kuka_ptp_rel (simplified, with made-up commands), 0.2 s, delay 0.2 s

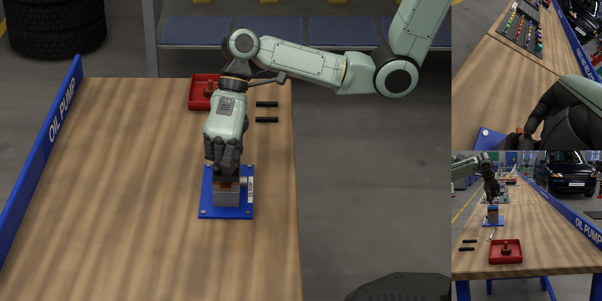R joints -6 11 98 34 -93 -62, 542 168 927, 0 0 -100, 27 96 0, 1, tips 22 40 129, 24 69 131, 8 52 83, -14 50 73. Torso joints 759. Base. Camera 471 1494 1859, 5 -83 -56, -100 -5 -2

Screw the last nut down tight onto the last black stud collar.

PTP_REL {A1 -0.14, A2 3.31, A3 -4.51, A4 1.41, A5 -3.70, A6 -7.25}
GRIP(4.1)
SET_thumb({thumb_x 0.2, thumb_y -1.2, thumb_z 0.2})
